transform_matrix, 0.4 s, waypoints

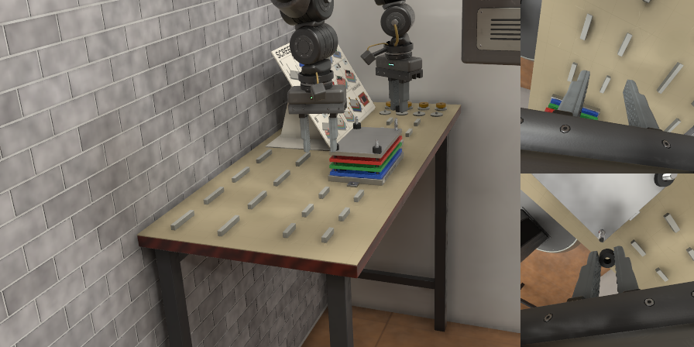R 389 -124 132, 0 0 -100, 94 -34 0, 19. L 400 236 142, 0 0 -100, 94 35 0, 44. Base. Camera -280 1343 569, 57 -75 -35, -81 -58 -9
right matrix: 0.337 0.941 0.002 0.389 0.941 -0.337 -0.003 -0.124 -0.002 0.003 -1.000 0.132; gripper: 0.019
left matrix: -0.348 0.937 -0.001 0.400 0.937 0.348 -0.003 0.236 -0.002 -0.002 -1.000 0.142; gripper: 0.044
base: 0.000 0.000 0.000

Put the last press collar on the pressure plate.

right matrix: 0.337 0.941 0.001 0.386 0.941 -0.337 0.001 -0.120 0.001 0.001 -1.000 0.128; gripper: 0.015
left matrix: -0.348 0.937 -0.001 0.400 0.937 0.348 -0.002 0.235 -0.002 -0.001 -1.000 0.142
